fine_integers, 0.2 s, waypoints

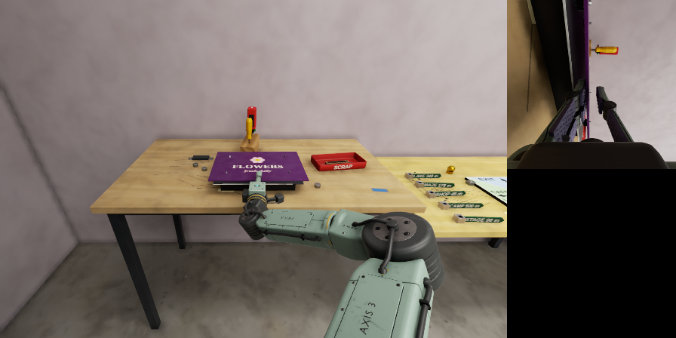R 984 -32 74, 100 -8 -1, 1 0 100, 16. Base. Camera 248 -1 514, 88 -1 -48, -1 -100 0
98408,-3183,7402,12513,11531,11447,1629,0,0,0

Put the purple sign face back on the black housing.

96772,-3170,7357,12472,11492,11480,1600,3,0,1
